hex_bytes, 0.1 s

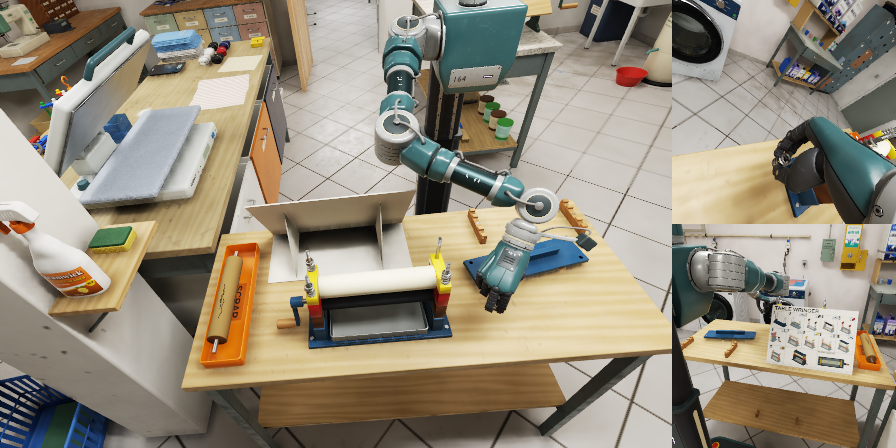R 284 679 402, -3 100 -5, -64 -6 -77, 9, tips 15 33 124, 24 56 126, 6 58 125, -10 41 57, -22 41 52. Base. Camera 1630, -7 71 70, 100 10 0

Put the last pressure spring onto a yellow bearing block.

7838266BC7F67F37C6FFF800800800800800800800800800800800800800800800800800800
